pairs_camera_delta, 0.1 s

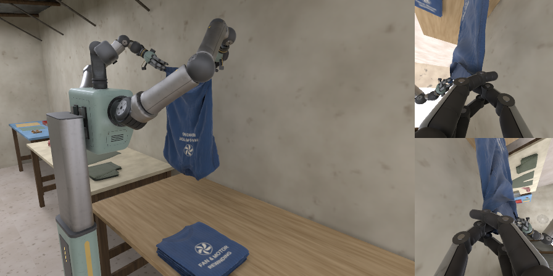R 33 -373 1346, -24 32 92, -96 6 -27, 0, tips 0 12 138, 23 -14 138, 0 21 152, -23 -14 139. L -275 -453 1643, 82 57 -9, 27 -24 93, 0, tips 0 -13 137, 23 14 138, 0 -19 152, -23 15 138. Base. Camera 804, 1 -97 -24

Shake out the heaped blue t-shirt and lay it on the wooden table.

R: position x=-3 y=-1 z=-2 rotation rx=+0.1 ry=+0.1 rz=-0.2 thumb thumb_x=+0 thumb_y=+14 thumb_z=-11 index index_x=+0 index_y=+0 index_z=+0 middle middle_x=+0 middle_y=-38 middle_z=-16 ring ring_x=+0 ring_y=+0 ring_z=+0 | L: position x=-3 y=-1 z=-2 rotation rx=+0.1 ry=+0.0 rz=-0.2 grip=+1 thumb thumb_x=+0 thumb_y=-12 thumb_z=-10 index index_x=+0 index_y=+0 index_z=+0 middle middle_x=+0 middle_y=+35 middle_z=-16 ring ring_x=+0 ring_y=-1 ring_z=+0 | base forward=+8 left=-1 turn_left=+0.0
